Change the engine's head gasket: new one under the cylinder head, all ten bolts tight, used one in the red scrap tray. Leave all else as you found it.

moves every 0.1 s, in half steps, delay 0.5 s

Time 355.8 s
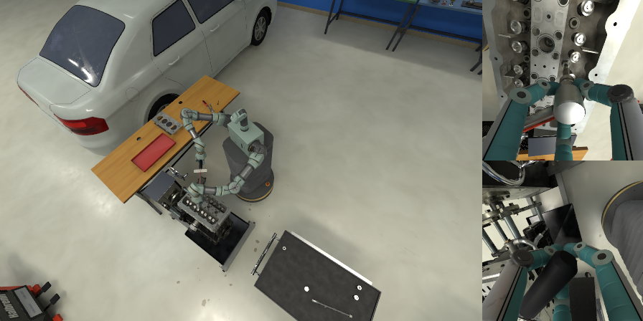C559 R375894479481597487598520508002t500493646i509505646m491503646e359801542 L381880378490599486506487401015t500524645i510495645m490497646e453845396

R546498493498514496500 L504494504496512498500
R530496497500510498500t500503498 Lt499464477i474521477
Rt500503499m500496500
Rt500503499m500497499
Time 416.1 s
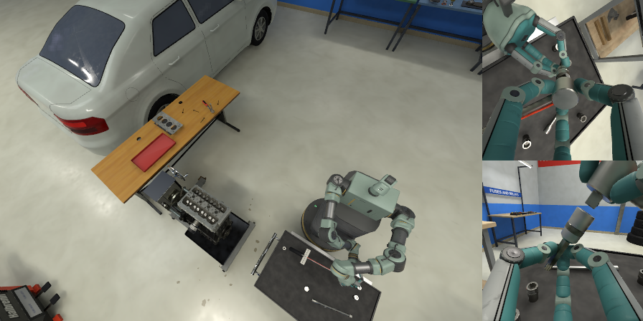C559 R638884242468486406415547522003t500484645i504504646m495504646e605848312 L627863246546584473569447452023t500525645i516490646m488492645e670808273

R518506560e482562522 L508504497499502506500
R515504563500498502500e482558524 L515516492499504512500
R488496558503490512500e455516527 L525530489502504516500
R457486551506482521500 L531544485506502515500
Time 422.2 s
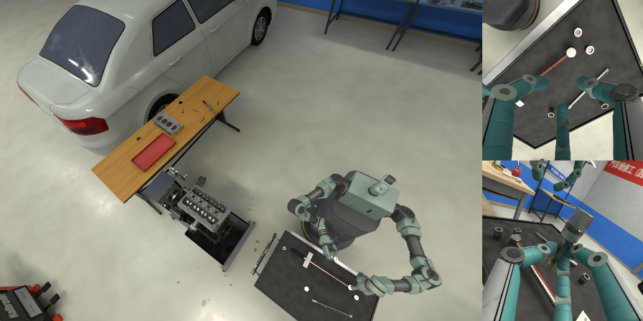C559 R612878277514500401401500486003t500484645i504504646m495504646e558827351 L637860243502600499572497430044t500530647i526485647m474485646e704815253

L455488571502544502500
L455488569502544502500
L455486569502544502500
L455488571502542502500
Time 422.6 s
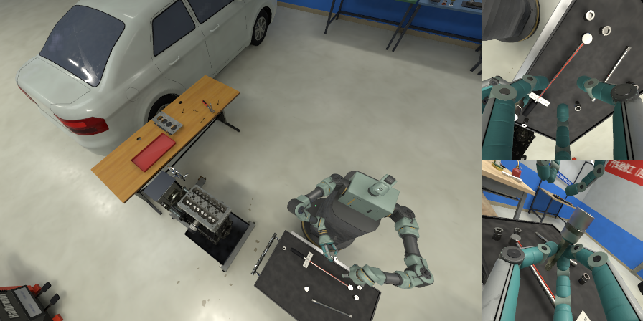C559 R612878277514500401401500486003t500484645i504504646m495504646e558827351 L627858257501600500548499412044t500530647i526485647m474485646e694815256

L464490560502536502500
L480494536
hold
hold
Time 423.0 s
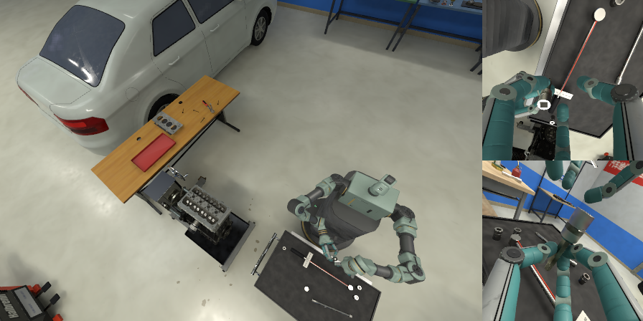C559 R612878277514500401401500486003t500484645i504504646m495504646e558827351 L620856267501600501527501404044t500530647i526485647m474485646e687814259

hold
hold
L504496502500500500500
L504498500
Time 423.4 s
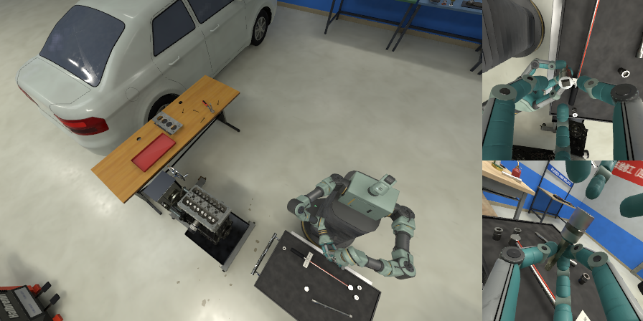C559 R612878277514500401401500486003t500484645i504504646m495504646e558827351 L613855278501600502505502400044t500530647i526485647m474485646e679815263

hold
hold
L504510500
L504522500
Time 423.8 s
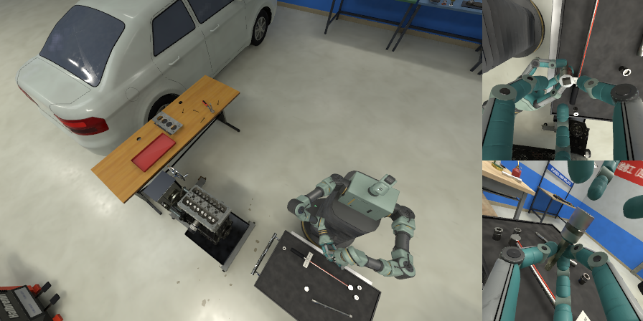C559 R612878277514500401401500486003t500484645i504504646m495504646e558827351 L613855278501600503505502400044t500530647i526485647m474485646e679815263

L502532500
L502532500
L502532500e493536493
L504530502e493536493
L504520502
L504510502
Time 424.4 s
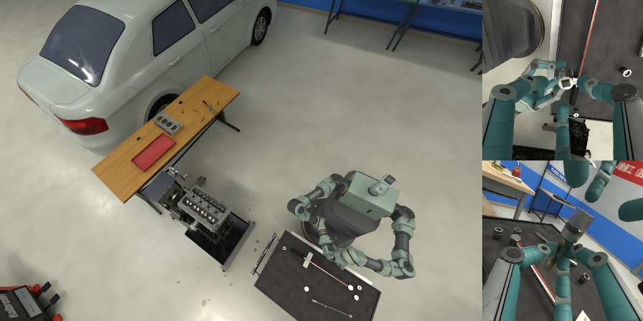C559 R612878277514500401401500486003t500484645i504504646m495504646e558827351 L613857277501600502505502400044t500530647i526485647m474485646e680816262

hold
hold
hold
Lt500495500i496502500m503501501
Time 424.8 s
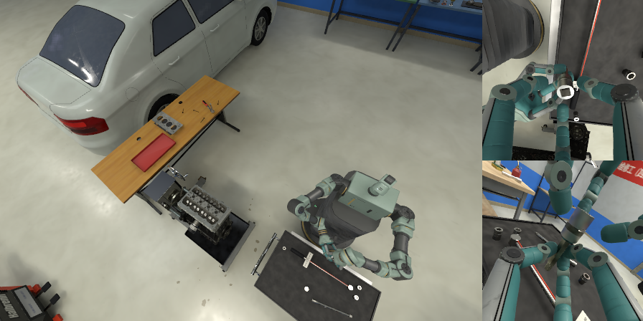C559 R612878277514500401401500486003t500484645i504504646m495504646e558827351 L613863277501600503505503400044t500530647i526485647m474485646e679822260

Li496503500m504502501
Lt500495500i496503500m504502500
Lt500495500i496503500m505503500
Lt500495500i495503500m505503500
Lt500495500m505503500
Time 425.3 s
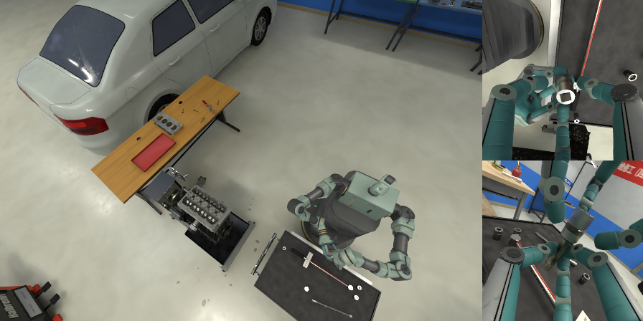C559 R612878277514500401401500486003t500484645i504504646m495504646e558827351 L613864277501600503505502400044t500530647i526485647m474485646e679823260

Lt500497500i495503500m505503500
Lt500501500i495503500m505503500
Lt500501500i495503500m505503500
Li495503500m505503500
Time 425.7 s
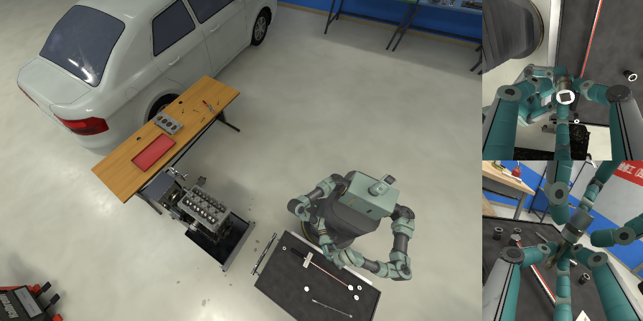C559 R612878277514500401401500486003t500484645i504504646m495504646e558827351 L613864277501600503505502400032t500523647i521488647m479488647e679823260

Lt500492497i492504496m508504496
Lt500479490i477513484m523513484
Lt500468481i465519470m535520469
Lt500466478i463521464m537522464
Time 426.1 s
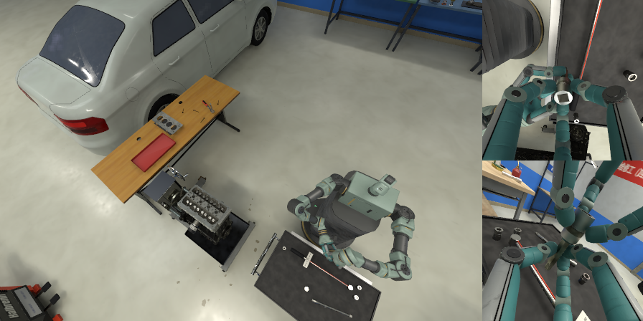C559 R612878277514500401401500486003t500484645i504504646m495504646e558827351 L613864277501600502505502400022t500522647i515491647m484491647e679823260

Li463521465m536521465
L502496502t500468479m535522466
Li465521467m528526471
Lm525528473
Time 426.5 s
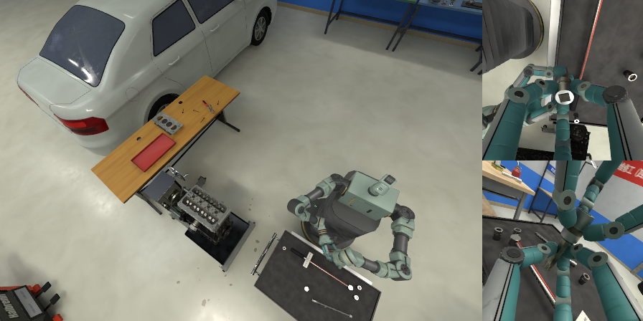C559 R612877277514500401401500486003t500484645i504504646m495504646e558827351 L613864277501600502505502400017t500520646i513493646m487493646e679823260

hold
hold
Rt500516491i479487483m521487484 Li464521466m524529472
Rt500500501i499500500m501500500
